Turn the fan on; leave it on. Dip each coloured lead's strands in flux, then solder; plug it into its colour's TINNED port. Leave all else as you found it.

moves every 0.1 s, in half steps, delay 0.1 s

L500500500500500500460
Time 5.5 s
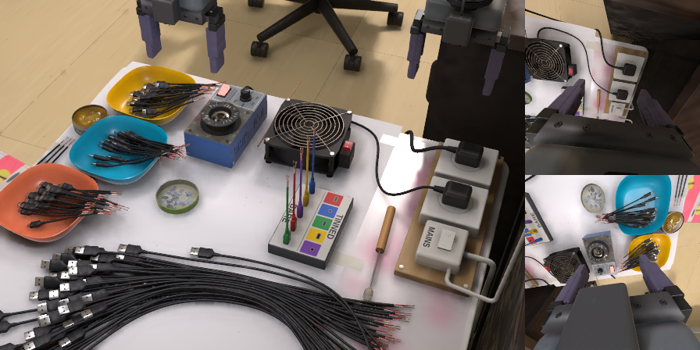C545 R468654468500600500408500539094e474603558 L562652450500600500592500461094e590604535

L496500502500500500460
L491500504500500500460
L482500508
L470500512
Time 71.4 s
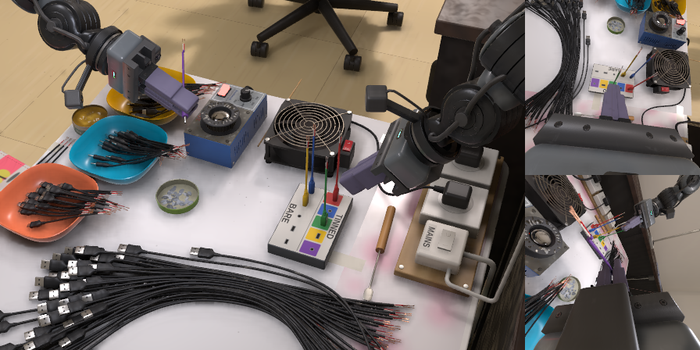C545 R470658445582533453522406472008e388584532 L525668414441577524538500593000e616575438

R439498545407486532500
R439498545408490534500
R439498545408494534500
R438500543409498536500
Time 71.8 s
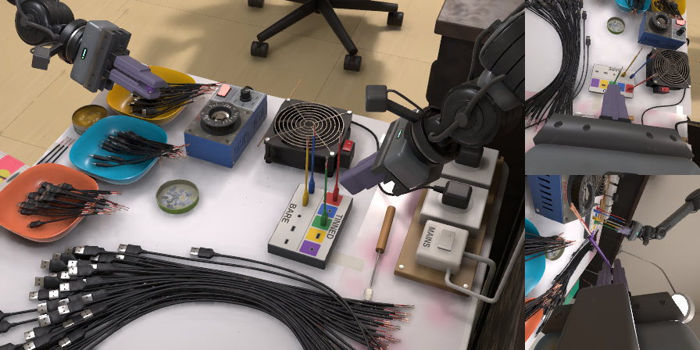C545 R456657455582516445543419540008e386579539 L525668414441577524538500593000e616575438

R442504544413500536500
R448520541426502535500
R454536536442502533500
R466548527459500526500
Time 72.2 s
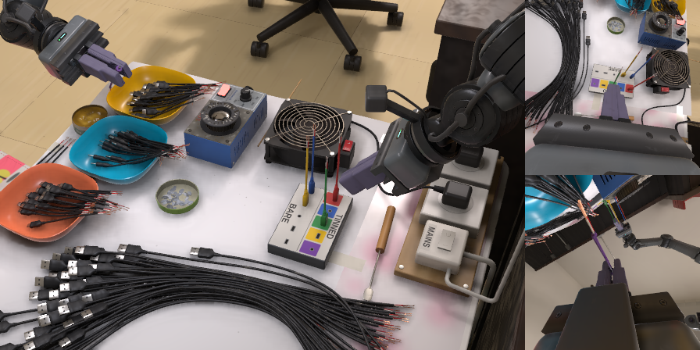C545 R443659465580502440559474577008e388582543 L525668414441577524538500593000e616575438

R477552518475500517500
R489546509489500509500
R496536502
R500520500
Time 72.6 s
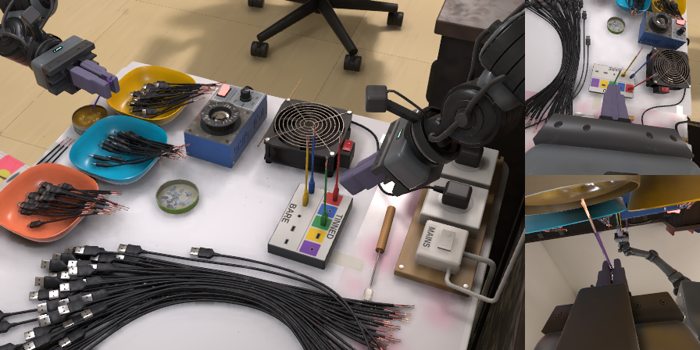C545 R438669470580500439561500580008e394590543 L525668414441577524538500593000e616575438

hold
hold
R499500498
hold
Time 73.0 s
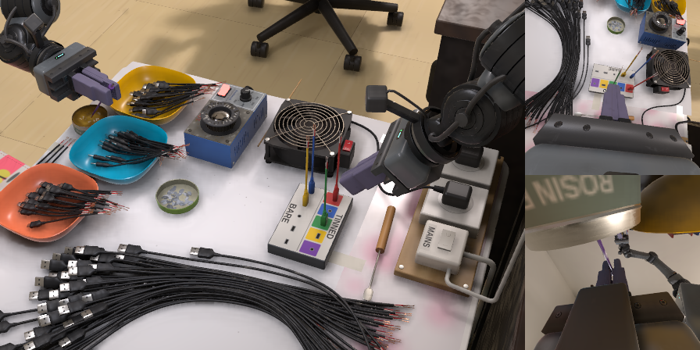C545 R438672470580500439561500580008e395592542 L525668414441577524538500593000e616575438

hold
R499484498
R501464497
R513440495
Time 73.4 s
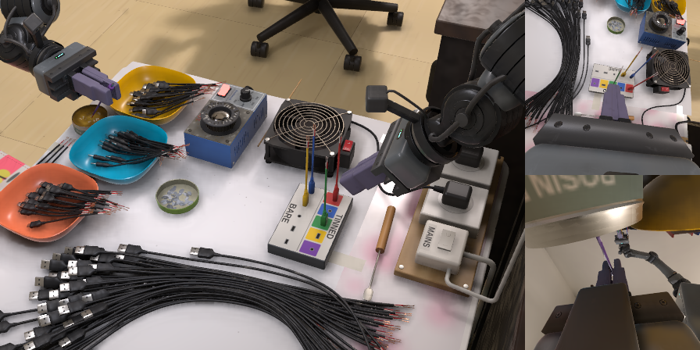C545 R438670469580500439561499580008e395591542 L525668414441577524538500593000e616575438

R532424489
R568430482498498501500
R601448477498494501500
R620464476499494498500
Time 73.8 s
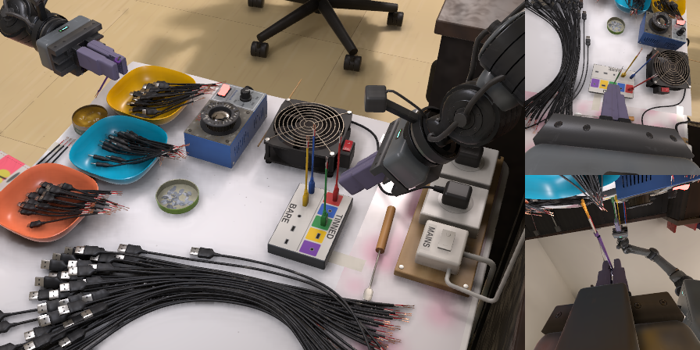C545 R445656467580500440560500580008e387580542 L525668414441577524538500593000e616575438

R622476475502494499500
R619488474500494500500
R615496474500494500500
R612500473500494500500
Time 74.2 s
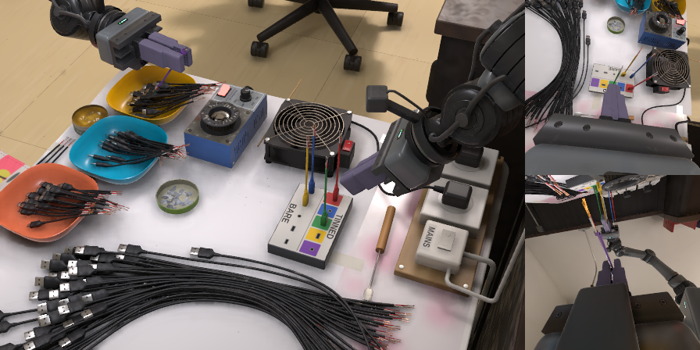C545 R472650461582500443557500582008e388583537 L525668414441577524538500593000e616575438

R600506476e532546463
R571520483500498500500e531540470
R536534492501498502500e527534482
R512538497
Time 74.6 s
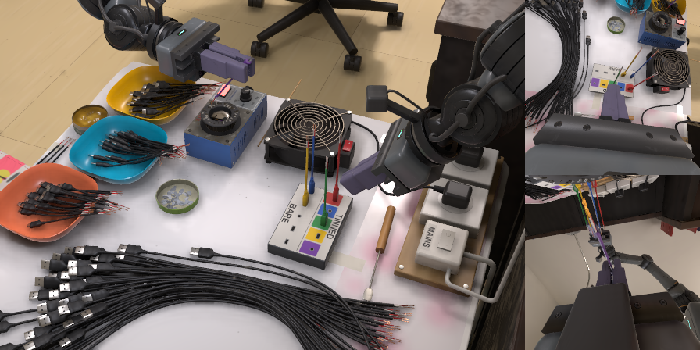C545 R493652456584499446554500584008e395593530 L525668414441577524538500593000e616575438

R500532500
R500518500 L500500500
R500506500
hold
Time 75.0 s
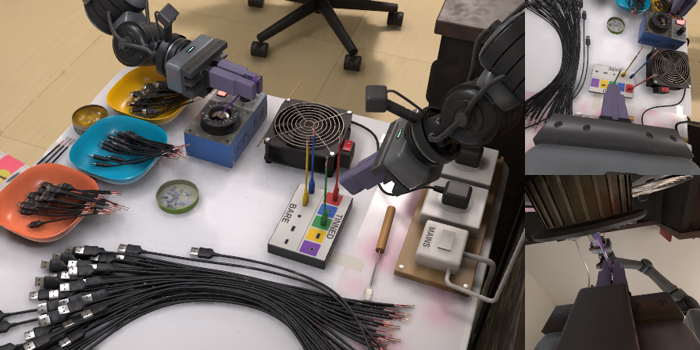C545 R495658455584500446554500584008e399598529 L525668414441577524538500593000e617575438

hold
hold
hold
hold
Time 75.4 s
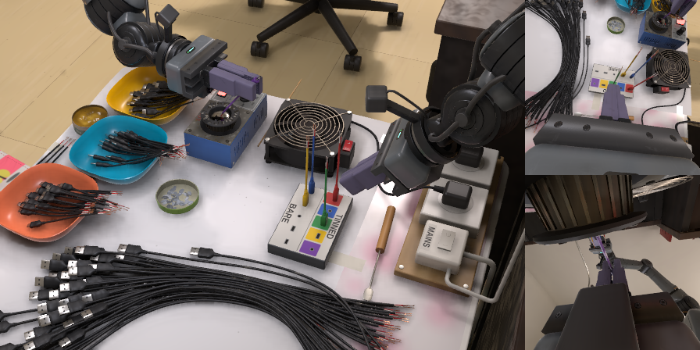C545 R495659455584500446554500584008e399598529 L525668414441577524538500593000e617575438

hold
hold
hold
hold
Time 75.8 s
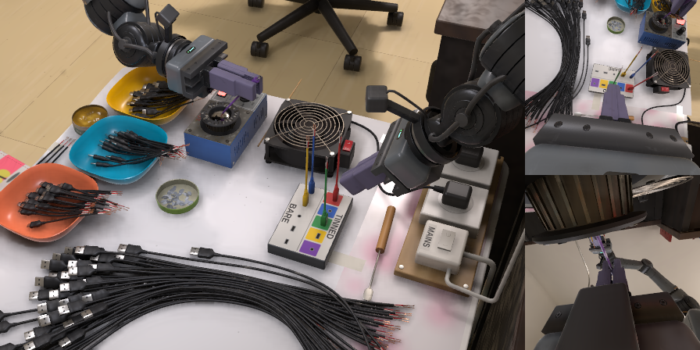C545 R495659455584500446554500584008e399598529 L525668414441577524538500593000e617575438

hold
hold
hold
hold
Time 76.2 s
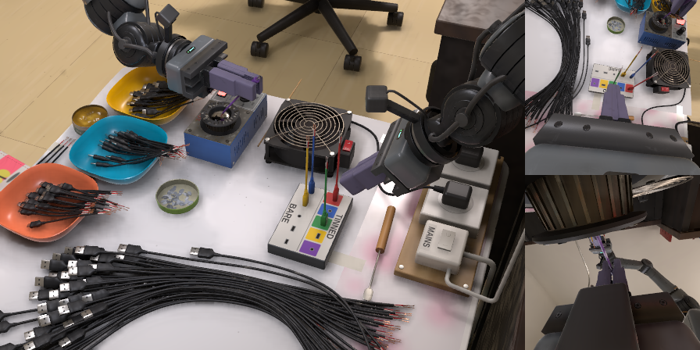C545 R495659455584500446554500584008e399598529 L525668414441577524538500593000e617575438

hold
hold
R502500499
hold
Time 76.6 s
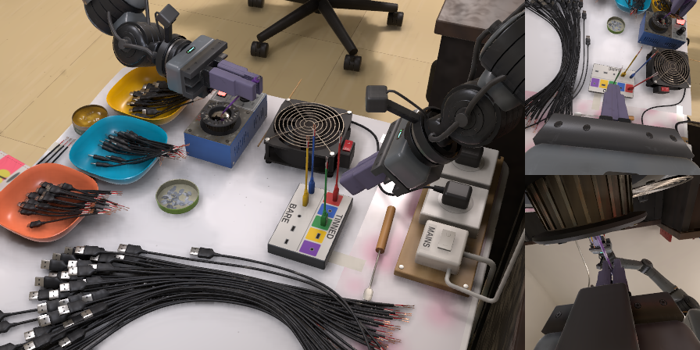C545 R495659455584500446554500584008e399598529 L525668414441577524538500593000e617575438

hold
hold
R500482500
R501466497504500498500
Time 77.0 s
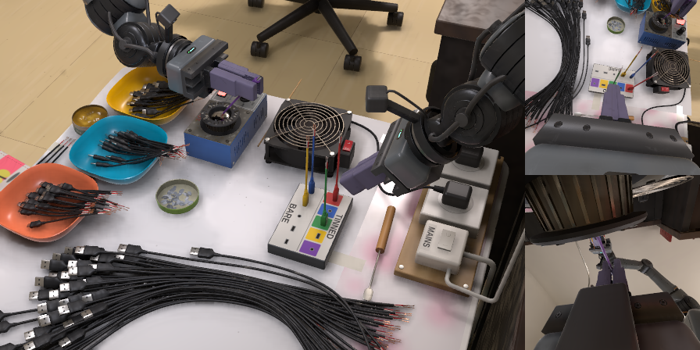C545 R495659455584500446554500584008e399598529 L525668414441577524538500593000e617575438

R497460488525500492500
R498464479549502482500
R497472467574504474500
R498484458591506469500
